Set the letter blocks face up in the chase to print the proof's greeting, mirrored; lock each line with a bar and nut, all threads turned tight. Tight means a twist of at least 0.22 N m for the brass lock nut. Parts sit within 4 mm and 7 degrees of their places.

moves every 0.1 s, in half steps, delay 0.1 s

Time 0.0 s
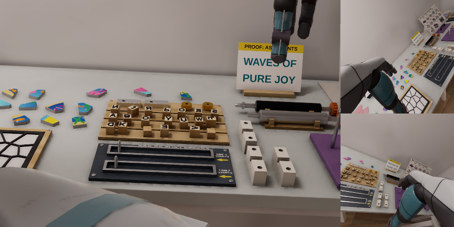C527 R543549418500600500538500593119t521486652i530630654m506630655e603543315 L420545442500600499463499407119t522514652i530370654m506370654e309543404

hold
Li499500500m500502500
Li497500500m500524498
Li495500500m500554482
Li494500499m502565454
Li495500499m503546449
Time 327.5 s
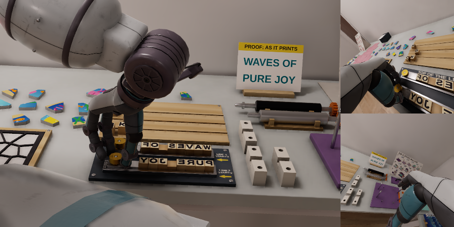C527 R594549418500600500538500593119t521486652i530630654m506630655e608547294 L476617441500600500576501435031t522468653i533416655m509417654e392522433

Lt500495500i500506500m500505500
Lt500501500i500506500m500505500
Lt500501500i500506500m500505500
Li500501500m500505500
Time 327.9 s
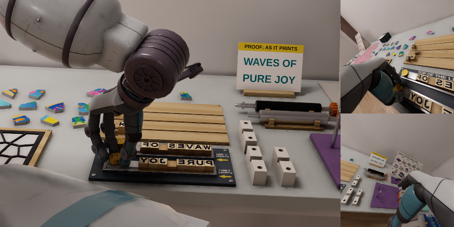C527 R594549418500600500538500593119t521486652i530630654m506630655e608547294 L476617441500600500576500435021t522465654i533423655m509423655e392522433

Lm500505500
Lt500494499i500505499m500502499
Lt501485496i499509497m500505497
Lt501480495i498511497m500507496
Lt502479494i498511496m499509496
hold
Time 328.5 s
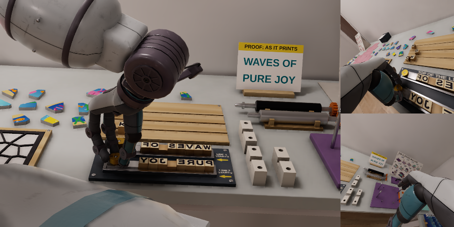C527 R594549418500600500538500593119t521486652i530630654m506630655e608547294 L476617441500600500576501435017t521464653i534426655m509426654e392522433

Li498511496
L500500500t503479494i498512496m500509496
Lt503476492i498513495m500510495
Lt504473491i497514495m499512494
Lt504472490i497514495
hold
Li497514495
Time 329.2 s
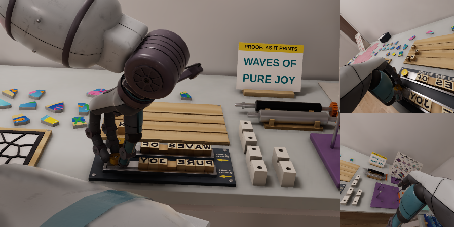C527 R594549418500600500538500593119t521486652i530630654m506630655e608547294 L476617441500600500576500435015t521462653i534427654m508427654e392522433

hold
L498500501500502500500
L497500500499508498500
L497500500499516498500
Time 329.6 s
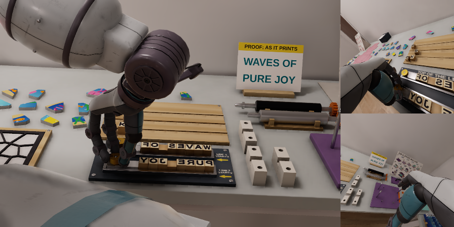C527 R594549418500600500538500593119t521486652i530630654m506630655e608547294 L476617441500600500576501435014t522462653i534427654m508427654e392522433

L497500500500526500500
L498500501500532500500
L498500501500534500500e473488497
L498500501500532500500t500474490
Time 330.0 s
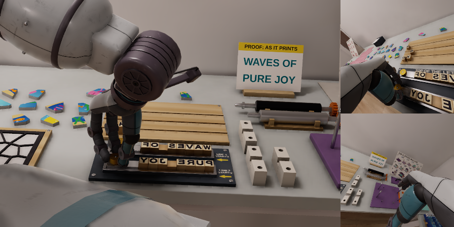C527 R594549418500600500538500593119t521486652i530630654m506630655e608547294 L476617441500600500565500424013t524461653i534427655m508428653e389522433

L498500501500532500500
L498500501500534500500
L498500501500534500500t498474491
L498500501500534500500e469492495
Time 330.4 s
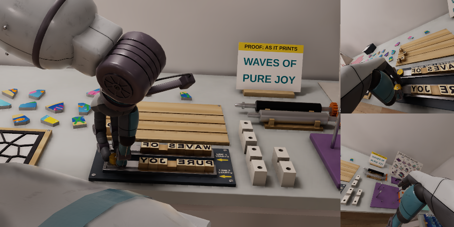C527 R594549418500600500538500593119t521486652i530630654m506630655e608546294 L476617441500600500546500411013t525461652i534427655m508429653e384520432

L498500501500534500500
L498500501502534499500
L498500501500534500500
L498500501499534498500e462496493
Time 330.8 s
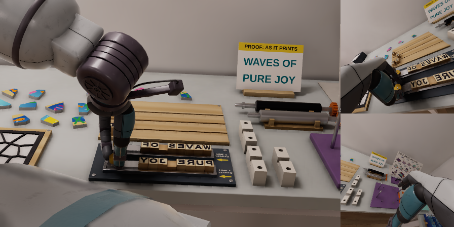C527 R594549418500600500538500593119t521486652i530630654m506630655e608547294 L476617441500600500524501403013t524461653i534427655m507429653e377519431

L498500501499534498500t497474491m501509496
L498498501500534500500
L498498501500534500500
L500500500500534500500
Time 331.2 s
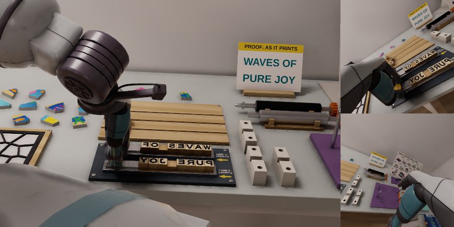C527 R594549418500600500538500593119t521486652i530630654m506630655e608547294 L476617441500600500501500400014t524462653i534427655m509428653e370519430

L500500500500534500500e462504493
L501498502500534500500
L501498502500534497500e454530495
L500498503500534497500t497474491e446540496
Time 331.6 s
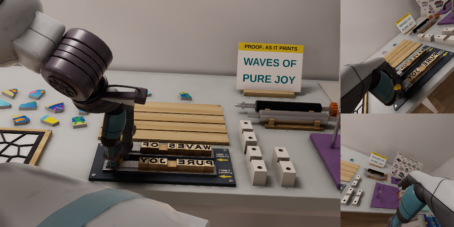C527 R594549418500600500538500593119t521486652i530630654m506630655e608546294 L476617441499600500478500403014t523462653i534427655m509428654e363520429

L498498501499534498500
L501498502500528500500
L501498502500520500500
L501498502500514500500
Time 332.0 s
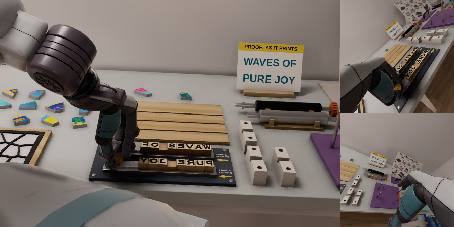C527 R594549418500600500538500593119t521486652i530630654m506630655e608547294 L476617441500600500457500410014t523462653i534427655m509428653e355525428

L501498502500512500500
L501498502500512500500
L501498502502512499500
L501498502502516499500
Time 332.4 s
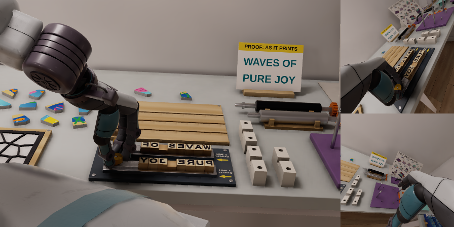C527 R594549418500600500538500593119t521486652i530630654m506630655e608547294 L476617441500600500450500413014t522462653i534427655m509428653e352526427

L501498502500524500500e478498493
L501498502499528498500
L501498502500522500500
L501498502500514500500
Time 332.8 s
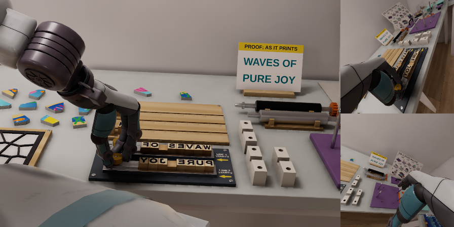C527 R594549418500600500538500593119t521486652i530630654m506630655e608547294 L476617441500600500437500422014t523462653i534427655m509429653e349526426

L501498502500512500500
L501498502500512500500
L501498502500512500500e492494497
L501498502500512500500
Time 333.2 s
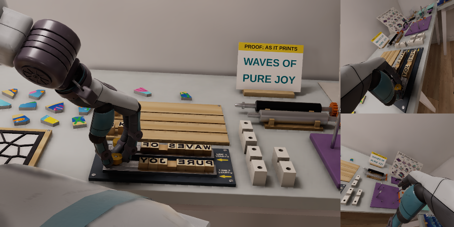C527 R594549418500600500538500593119t521486652i530630654m506630655e608547294 L476617441500600500431500428014t523462653i534426655m509429653e347527425

L501500502500512500500
L501500502500512500500t496473490i497516494m500508496
L501498502500514500500
L501500502500514500500
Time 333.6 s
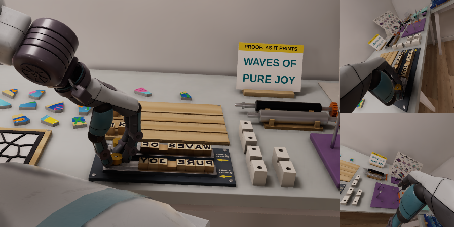C527 R594549418500600500538500593119t521486652i530630654m506630655e608546294 L476617441500600500426500433014t523462653i534426655m509429653e346526425

L503500500500512500500
L503498500500516500500
L501500502500526500500e485516497
L500500500500528500500
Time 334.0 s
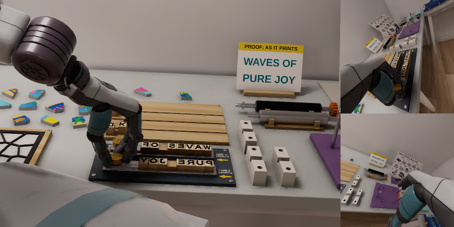C527 R594549418500600500538500593119t521486652i530630654m506630655e608546294 L476617441500600500420500440014t523462653i535427655m509429653e345526424

L500500500499522498500
L502500499500516500500m499507497
L502500499500514500500
L502500499500514500500
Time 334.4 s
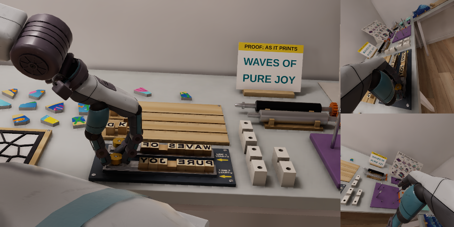C527 R594549418500600500538500593119t521486652i530630654m506630655e608547294 L476617441501600500413501451014t524462653i535426655m509430653e342528424

L500500500500500500500
hold
Lt494473490m501506497
hold
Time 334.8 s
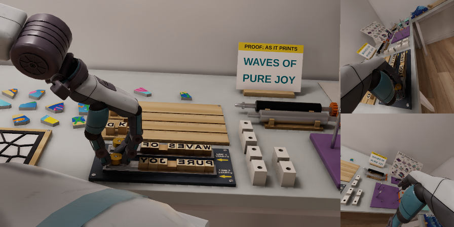C527 R594549418500600500538500593119t521486652i530630654m506630655e608547294 L476617441500600500412501453013t524462653i535426655m508430653e342529424

hold
Lt496478493i497515495m500505498
Lt497490497i498506498m500502499
Lt499500500i499500500m499500500
Lt500501500i500499500m500499500
hold
Lt499500500i500499500m501499500
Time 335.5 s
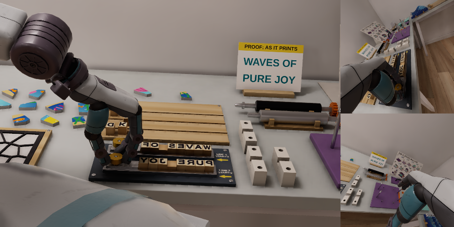C527 R594549418500600500538500593119t521486652i530630654m506630655e608547294 L476617441500600500411501454017t525464653i535424655m508429654e342529423

Lt499501500i500498500m500497500
Lt498505499i500493499m500491500
Lt498508499i500489499m501486500
Lt498506500i499492499m501488500
Lt499501501i499498500m501495501
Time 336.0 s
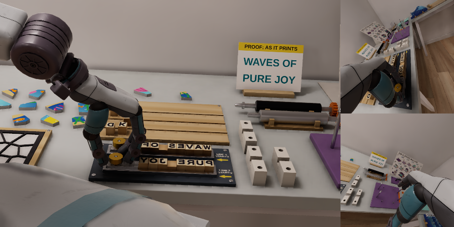C527 R594549418500600500538500593119t521486652i530630654m506630655e608547294 L476617441500600500411500454026t523467653i535419655m508422653e342529424

L500490500t499498501m500500501
L500474500498498501500t499501500i500498500m500498500
L497452500498492501500t499505500i500494500m500494500
L492432499500484500500t500509500i500491500m500491500
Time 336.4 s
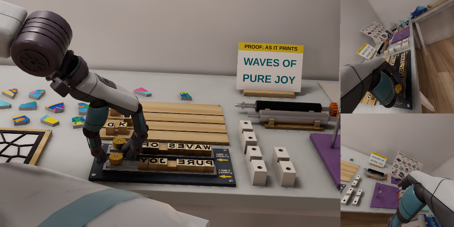C527 R594549418500600500538500593119t521486652i530630654m506630655e608547294 L476615441500600500411500454036t522470653i534414654m509414654e342528423

L475416498500464500500t500510500i500490500m500490500e469486482
L455410499500444500500t500511500i500489500m500490500e465484477
L442416497500436500500t500511500i500489500m500489500e463494479
L439428497501440502500t500511500i500489500m500489500e469496482
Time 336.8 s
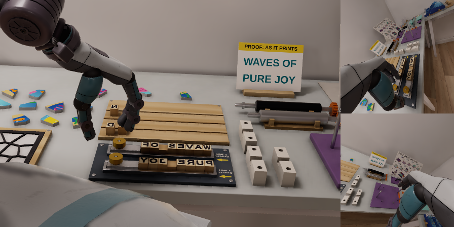C527 R594549418500600500538500593119t521486652i530630654m506630655e608546294 L471599441500600500425500434060t521482653i534402654m509402654e337524420

L445444497501450502500t500511500i500490500m500489500e475502487
L455454499501462502500t500508500i500493500m500492500e482508492
L467470499500478503500t500505500e488508495
L479482500500490503500e490502495
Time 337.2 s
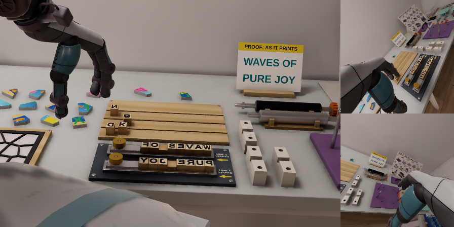C527 R594549418500600500538500593119t521486652i530630654m506630655e608546294 L461588440501600500450501413084t521494653i534390654m509389654e330525416

L490490501e495500497
Le500502500
L500500500498500501500
hold
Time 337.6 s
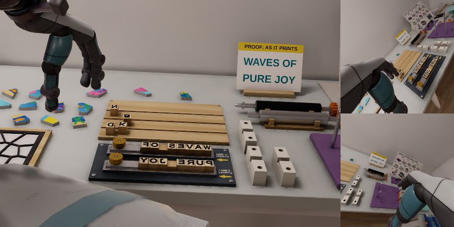C527 R594549418500600500538500593119t521486652i530630654m506630655e608547294 L457584440500600501457501410090t521497653i534388654m509387654e329525415

L500502500
hold
hold
hold
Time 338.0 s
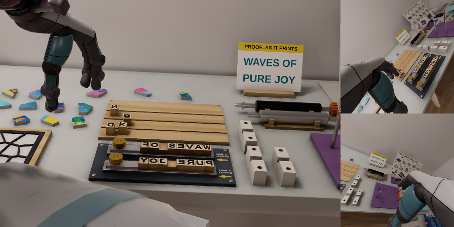C527 R594549418500600500538500593119t521486652i530630654m506630655e608546294 L457584440500600500457500410090t521497653i534388654m509387654e329525416

hold
hold
hold
hold
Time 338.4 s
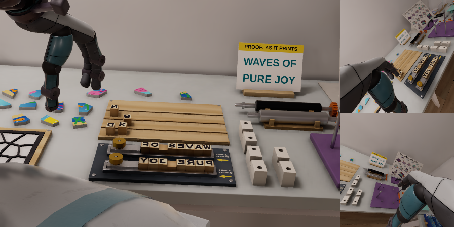C527 R594549418500600500538500593119t521486652i530630654m506630655e608546294 L457584440500600500457500410090t521497653i534388654m509387654e329525416

done
